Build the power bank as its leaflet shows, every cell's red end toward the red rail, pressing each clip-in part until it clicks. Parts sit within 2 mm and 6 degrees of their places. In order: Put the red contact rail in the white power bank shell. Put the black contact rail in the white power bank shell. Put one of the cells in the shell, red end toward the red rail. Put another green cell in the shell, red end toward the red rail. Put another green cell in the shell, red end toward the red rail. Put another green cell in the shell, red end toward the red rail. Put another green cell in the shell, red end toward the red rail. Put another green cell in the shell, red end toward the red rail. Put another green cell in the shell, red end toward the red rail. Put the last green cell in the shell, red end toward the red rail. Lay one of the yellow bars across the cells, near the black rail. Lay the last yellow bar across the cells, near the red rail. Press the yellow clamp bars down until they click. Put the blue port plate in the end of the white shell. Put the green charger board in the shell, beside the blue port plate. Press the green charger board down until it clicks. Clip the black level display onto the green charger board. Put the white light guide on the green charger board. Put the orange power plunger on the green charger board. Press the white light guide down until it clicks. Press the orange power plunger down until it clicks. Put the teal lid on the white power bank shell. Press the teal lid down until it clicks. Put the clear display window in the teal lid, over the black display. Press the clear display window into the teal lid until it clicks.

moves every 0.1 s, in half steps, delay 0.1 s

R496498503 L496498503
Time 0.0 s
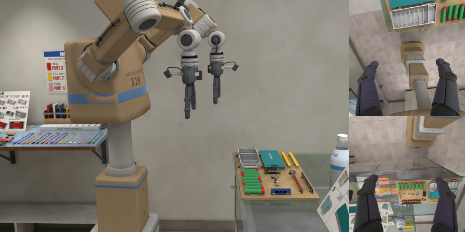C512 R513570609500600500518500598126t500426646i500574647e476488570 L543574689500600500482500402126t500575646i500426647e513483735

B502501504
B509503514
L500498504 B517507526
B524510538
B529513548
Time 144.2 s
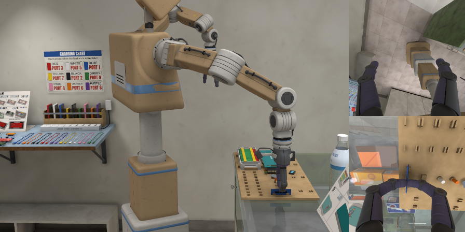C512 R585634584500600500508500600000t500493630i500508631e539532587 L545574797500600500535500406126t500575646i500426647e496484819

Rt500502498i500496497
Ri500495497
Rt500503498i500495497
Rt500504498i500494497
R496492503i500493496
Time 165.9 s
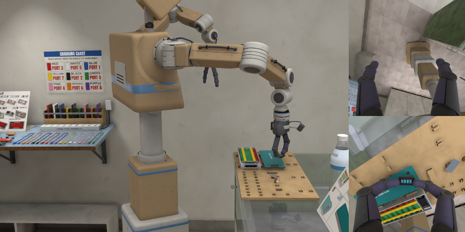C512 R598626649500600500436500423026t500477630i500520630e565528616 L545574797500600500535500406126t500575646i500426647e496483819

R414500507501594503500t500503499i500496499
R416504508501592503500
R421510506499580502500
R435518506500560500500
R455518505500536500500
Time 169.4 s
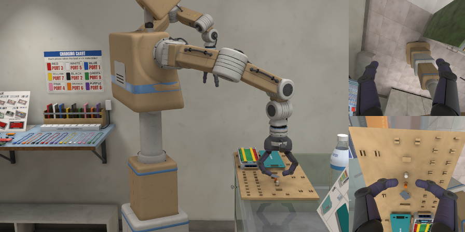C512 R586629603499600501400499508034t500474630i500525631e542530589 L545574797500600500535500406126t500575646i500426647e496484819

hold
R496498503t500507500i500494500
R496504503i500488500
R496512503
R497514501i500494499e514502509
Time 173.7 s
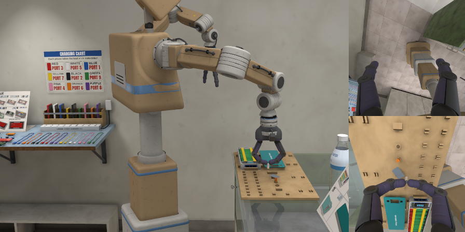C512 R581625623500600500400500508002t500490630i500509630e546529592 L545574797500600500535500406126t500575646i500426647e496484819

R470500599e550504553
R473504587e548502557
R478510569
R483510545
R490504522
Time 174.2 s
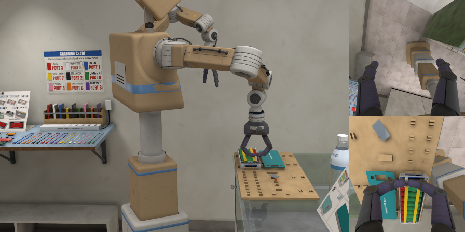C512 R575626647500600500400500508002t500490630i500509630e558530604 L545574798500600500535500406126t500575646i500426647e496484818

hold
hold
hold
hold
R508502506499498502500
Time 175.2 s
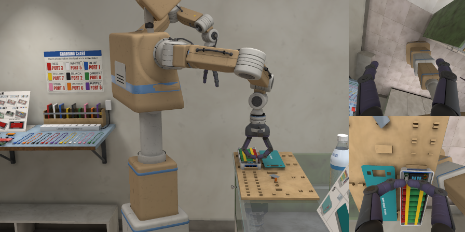C512 R577630651498600499400498508002t500490630i500509630e561532609 L545574798500600500535500406126t500575646i500426647e496484818

R496506503
R497504501
hold
R497498501
hold
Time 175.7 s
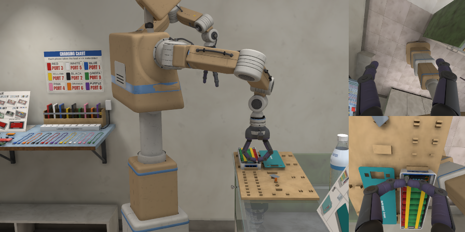C512 R577632651499600499400499508002t500490630i500509630e561533609 L545574797500600500535500406126t500575646i500426647e496484818

hold
R497494501t500501499i500498499
R497490501t500500501i500499500
R497482501t500498500i500502500
R496476498t500496500i500504500
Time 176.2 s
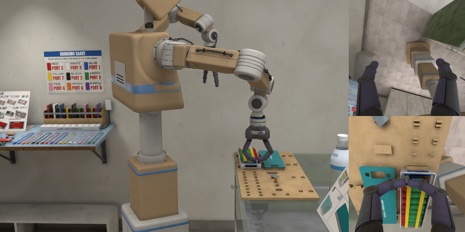C512 R577631651499600499400499508002t500490630i500509630e561533609 L545574797500600500535500406126t500575646i500426647e496484818

R500474487t500497500
R506476470i500503500
R511484445
R518490422
R522494408501500498500
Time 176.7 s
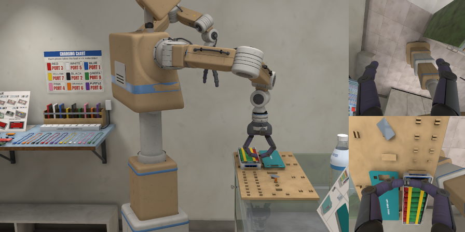C512 R578626644499600499400499508010t500486630i500513630e558530604 L545574798500600500535500406126t500575646i500426647e496484819

R522496404
R522500404
R522504408
R516510426499500497500
R512512448
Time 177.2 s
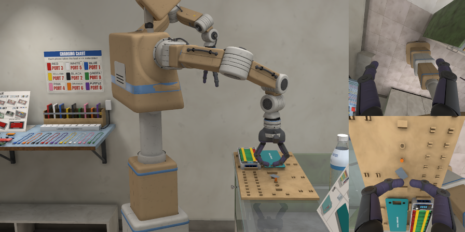C512 R585627619499600500400499508010t500486630i500513630e547530593 L545574797500600500535500406126t500575646i500426647e496484819

R505508471
hold
hold
hold
hold
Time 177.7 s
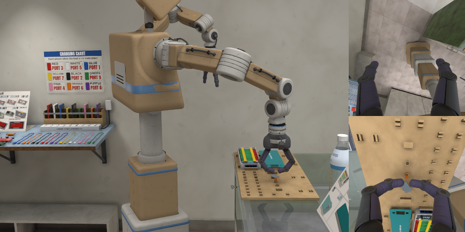C512 R587629611500600500400500508010t500486630i500513630e545530591 L545574797500600500535500406126t500575646i500426647e496484819

hold
R496496503
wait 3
R496508503
R496520503
R497524501
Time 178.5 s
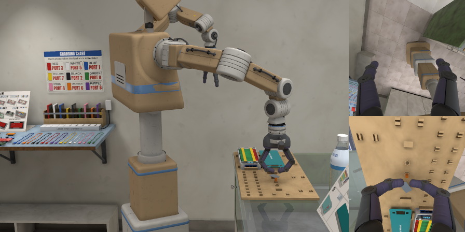C512 R587630612500600500400500508010t500486630i500513630e546531591 L545574797500600500535500406126t500575646i500426647e496484819

R497522501
R497510501e509498509
hold
R496496503
hold
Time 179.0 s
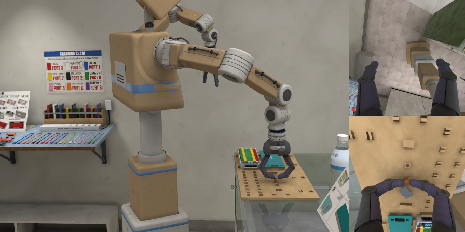C512 R587635612500600500400500508010t500486630i500513630e547531593 L545574797500600500535500406126t500575646i500426647e497483819

Rt500506500i500495500
hold
Rt500505500
Rt500499500i500499500
Rt500501498i500496498
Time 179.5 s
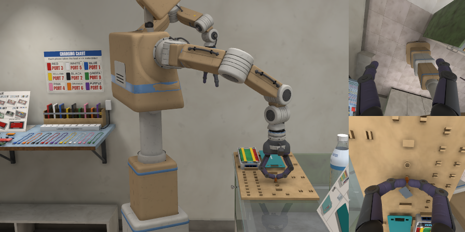C512 R587635612500600500400500508003t500491631i500510631e547531593 L545574797500600500535500406126t500575646i500426647e497483819

hold
Rt500503498
Rt500502499
hold
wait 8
R497496501
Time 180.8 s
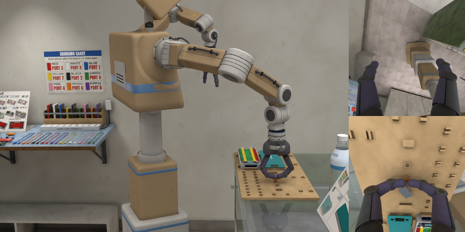C512 R587635612500600500400500508002t500490630i500509630e547531593 L545574797500600500535500406126t500575646i500426647e497483819

R497494501
R497488501
R496482503
R492470507
R489458514
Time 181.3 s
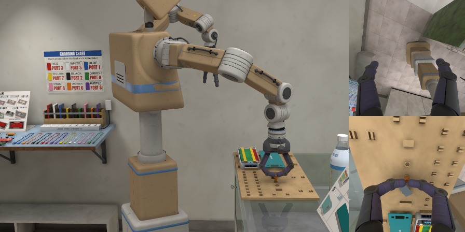C512 R587633612500600500400500508002t500490630i500509630e547531592 L545574797500600500535500406126t500575646i500426647e497483819

R482460529
R475468543
R468478562
R462488575
R454496585
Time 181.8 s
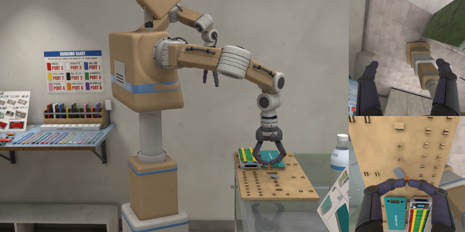C512 R581625623501600500400501508002t500490630i500509630e546529591 L545574797500600500535500406126t500575646i500426647e497483819

R453498588
R452500590e543500543
R455502583e544504550
R462506568e538512550
R469510554e531510542
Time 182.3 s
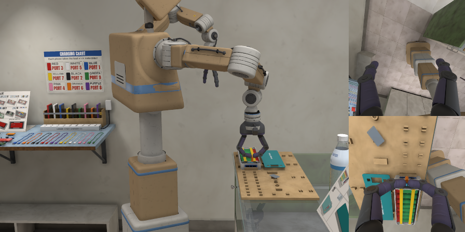C512 R570626646501600499400501508002t500490630i500509630e555530600 L545574797500600500535500406126t500575646i500426647e496484819

R482508529
hold
Rt500501500i500497498
hold
hold
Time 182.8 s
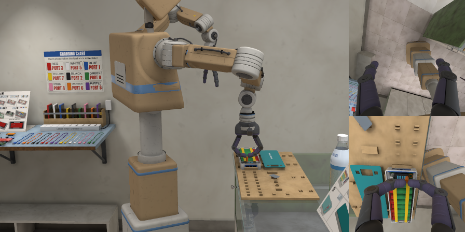C512 R567627651500600500400500508002t500490630i500509630e559531605 L545574797500600500535500406126t500575646i500426647e497483819

Rt500502499
R494500504501500494500
R483504507500500482500
R479508507499500479500
R486510506
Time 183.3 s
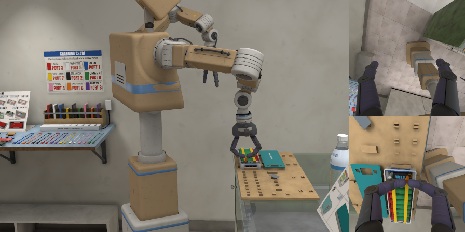C512 R566628652508600500401508508002t500490630i500509630e559532605 L545574797500600500535500406126t500575646i500426647e497484819

R494510504
R496508503
R497506501
R497506501
hold
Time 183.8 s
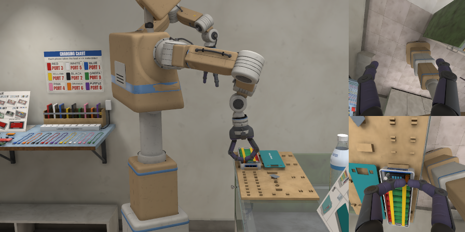C512 R565631652510599499401510508002t500490630i500509630e559534606 L545574797500600500535500406126t500575646i500426647e497484818

hold
R497498501
hold
hold
hold
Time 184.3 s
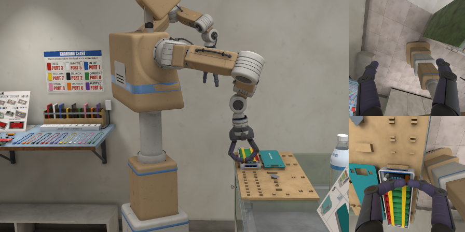C512 R565632652510599499401510508002t500490630i500509630e559535606 L545574797500600500535500406126t500575646i500426647e497484819

R497494501i500499500
R497492501t500501500
R497488501t500499500i500501500
R499486502t500496500i500503500
R509490500499500506500t500494500i500506500
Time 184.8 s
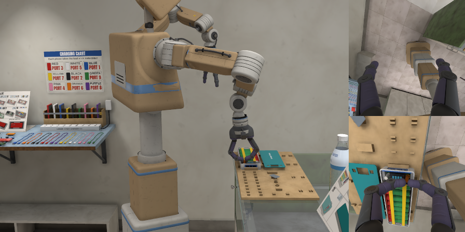C512 R565631652511599500401511508003t500490630i500509630e559534606 L545574797500600500535500406126t500575646i500426647e497484818

R519496498498500513500t500486501i500514500
R525498499500500513500
R525498499501500512500
R513500500501500507500
R502504501t500499499i500502501
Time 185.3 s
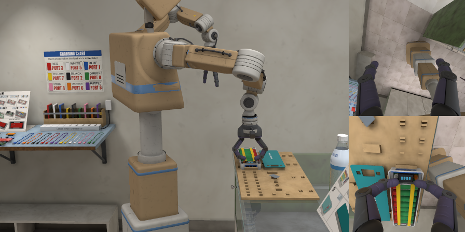C512 R571630651501600500400501508031t500475631i500523630e560533607 L545574797500600500535500406126t500575646i500426647e497484818

R497508501
R496508500500500500500t500500499
R496506500i500501500
hold
hold
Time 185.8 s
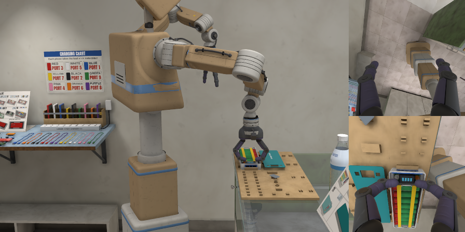C512 R571632652500600500400500508032t500475629i500524630e560534607 L545574798500600500535500406126t500575646i500426647e497483819

Ri500501501
R496502500t500494502i500508502
R496494500t500493502i500509502
R496482500t500492502i500510502
R496472500i500507501
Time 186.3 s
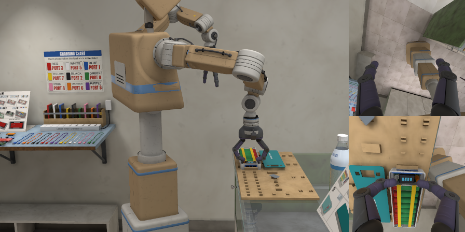C512 R571631652500600500400500508044t500469631i500530631e560533607 L545574797500600500535500406126t500575646i500426647e497484818

R496464500t500500499i500500499
R496466500t500502499
R497470501i500497499
R497482501i500498500
hold
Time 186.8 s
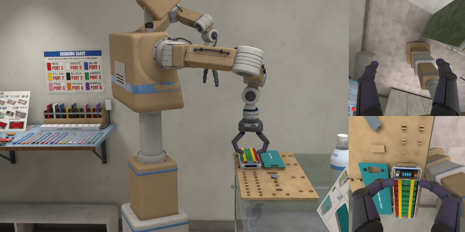C512 R571624651500600500400500508046t500468630i500531630e559530606 L545574797500600500535500406126t500575646i500426647e497483819

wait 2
Rt500499502i500502502
Rt500490510i500511510
Rt500475516i500526516
Rt500466513i500532513
Rt500469505i500527506
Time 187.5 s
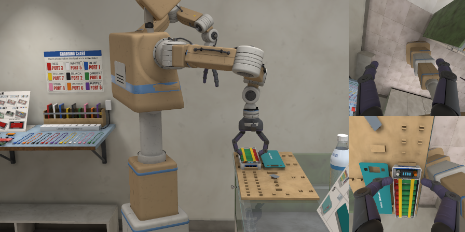C512 R571624651500600500400500508069t500457641i500543641e559530606 L545574797500600500535500406126t500575646i500426647e497483819

Ri500518501
Rt500492499
hold
Ri500501500
R508496511t500506500i500495500
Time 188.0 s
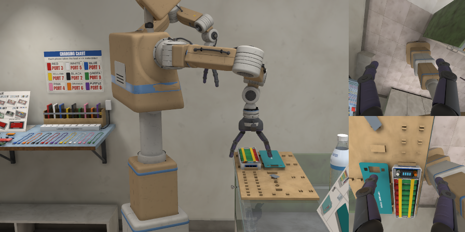C512 R571624651500600500400500508126t500425646i500574647e559530606 L545574797500600500535500406126t500575646i500426647e497483819

R526496524t500506500
R548498539t500505500
R570498552t500503500i500496500e538494569
R580498559t500503501i500495501
R585498563t500514503i500477504
